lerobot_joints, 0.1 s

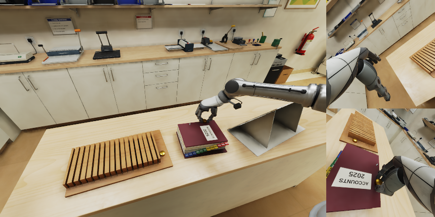R joints 62 79 -70 103 112 -46 -38, 618 -349 87, 0 0 -100, 43 90 -1, 17, tips 15 32 134, 26 65 135, 6 65 135, -11 47 60. L joints 0 84 45 129 91 -99 35, 430 499 378, 0 0 -100, -100 -1 0, 104, tips 9 10 133, 25 -112 135, 6 -113 135, -11 -113 131. Torso joints 735. Base. Head -12 38. Camera 139 -18 586, 77 -17 -62, -21 -98 0
{"right_j1.pos": 62.0, "right_j2.pos": 79.4, "right_j3.pos": -69.5, "right_j4.pos": 103.2, "right_j5.pos": 112.4, "right_j6.pos": -46.3, "right_j7.pos": -38.2, "right_grip.pos": 16, "right_thumb_x.pos": 15.5, "right_thumb_y.pos": 31.9, "right_thumb_z.pos": 134.5, "right_index_x.pos": 25.8, "right_index_y.pos": 64.9, "right_index_z.pos": 135.4, "right_middle_x.pos": 6.4, "right_middle_y.pos": 65.4, "right_middle_z.pos": 134.8, "right_ring_x.pos": -10.7, "right_ring_y.pos": 47.0, "right_ring_z.pos": 60.3, "left_j1.pos": -0.1, "left_j2.pos": 84.3, "left_j3.pos": 45.2, "left_j4.pos": 128.7, "left_j5.pos": 91.4, "left_j6.pos": -99.1, "left_j7.pos": 35.3, "left_grip.pos": 100, "left_thumb_x.pos": 8.8, "left_thumb_y.pos": 10.0, "left_thumb_z.pos": 133.1, "left_index_x.pos": 24.9, "left_index_y.pos": -112.4, "left_index_z.pos": 134.9, "left_middle_x.pos": 6.5, "left_middle_y.pos": -112.6, "left_middle_z.pos": 135.3, "left_ring_x.pos": -11.3, "left_ring_y.pos": -113.2, "left_ring_z.pos": 131.3, "t1.pos": 735.0, "forward.pos": 0.0, "left.pos": 0.0, "turn_left.pos": 0.0, "pan.pos": -12.1, "tilt.pos": 37.9}

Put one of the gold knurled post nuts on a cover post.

{"right_j1.pos": 61.9, "right_j2.pos": 79.5, "right_j3.pos": -69.4, "right_j4.pos": 103.1, "right_j5.pos": 112.6, "right_j6.pos": -46.4, "right_j7.pos": -38.5, "right_grip.pos": 2, "right_thumb_x.pos": 15.0, "right_thumb_y.pos": 51.0, "right_thumb_z.pos": 128.9, "right_index_x.pos": 23.5, "right_index_y.pos": 52.1, "right_index_z.pos": 130.5, "right_middle_x.pos": 6.6, "right_middle_y.pos": 59.1, "right_middle_z.pos": 132.0, "right_ring_x.pos": -10.6, "right_ring_y.pos": 46.2, "right_ring_z.pos": 60.6, "left_j1.pos": -0.1, "left_j2.pos": 84.3, "left_j3.pos": 45.3, "left_j4.pos": 128.8, "left_j5.pos": 91.4, "left_j6.pos": -99.1, "left_j7.pos": 35.4, "left_grip.pos": 100, "left_thumb_x.pos": 8.8, "left_thumb_y.pos": 9.9, "left_thumb_z.pos": 133.1, "left_index_x.pos": 24.9, "left_index_y.pos": -112.4, "left_index_z.pos": 134.9, "left_middle_x.pos": 6.5, "left_middle_y.pos": -112.6, "left_middle_z.pos": 135.3, "left_ring_x.pos": -11.3, "left_ring_y.pos": -113.2, "left_ring_z.pos": 131.3, "t1.pos": 735.0, "forward.pos": 0.0, "left.pos": 0.0, "turn_left.pos": 0.0, "pan.pos": -12.1, "tilt.pos": 37.9}
